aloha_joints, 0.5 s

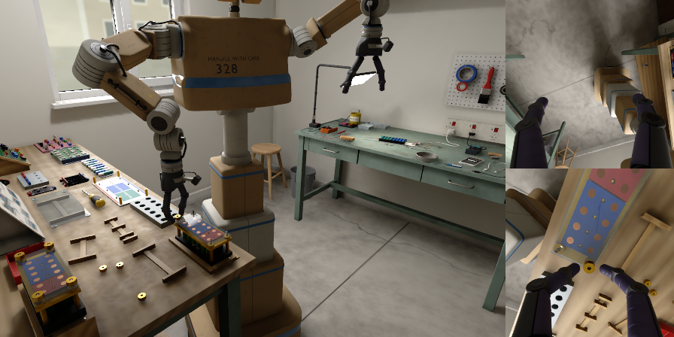R joints 81 42 -125 106 -51 -17 -165, 302 -308 895, 0 0 -100, 71 -70 0, 29, tips 0 -23 146, 0 23 147. L joints 135 39 -116 108 -84 33 -117, 362 304 1242, 0 0 -100, 0 -100 0, 126, tips 0 75 146, 0 -74 147. Torso joints 666. Base. Camera 1157 -441 1371, -85 38 -36, 41 91 0
[2.351, 0.685, -2.029, 1.883, -1.465, 0.573, -2.050, 1.00, 0.000, 0.075, 0.146, 0.000, -0.074, 0.147, 1.409, 0.729, -2.183, 1.843, -0.892, -0.300, -2.888, 0.23, 0.000, -0.023, 0.146, 0.000, 0.023, 0.147, 0.666, 0.000, 0.000, 0.000]

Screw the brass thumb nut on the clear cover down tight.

[2.351, 0.685, -2.029, 1.883, -1.465, 0.573, -2.050, 1.00, 0.000, 0.075, 0.146, 0.000, -0.074, 0.147, 1.406, 0.724, -2.187, 1.837, -0.885, -0.300, -2.931, 0.16, 0.000, -0.019, 0.146, 0.000, 0.018, 0.147, 0.666, 0.000, 0.000, 0.000]
